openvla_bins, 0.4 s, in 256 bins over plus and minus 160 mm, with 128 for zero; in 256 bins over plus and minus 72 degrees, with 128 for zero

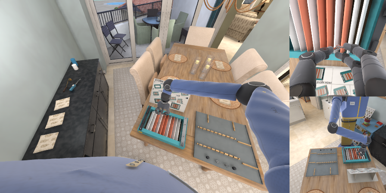R 169 164 976, 0 66 75, -93 -27 24, 15, tips 0 -24 176, 15 25 178, -15 2 174. Base. Camera 974, 0 -65 -76

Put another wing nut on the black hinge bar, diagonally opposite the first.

78 88 163 127 110 107 0 128 128 128 128 128 128 128 128 128 128 128 128
